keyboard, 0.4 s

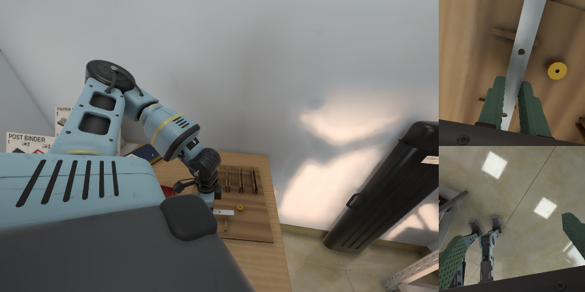R 506 228 -197, 0 100 0, 56 0 -83, 110. L -38 467 311, 1 100 -1, 6 1 100, 17. Base. Head 56 33. Camera 535, 0 54 84, 100 0 0

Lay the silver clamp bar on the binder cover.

L> a58 r13 w53 q12 x17
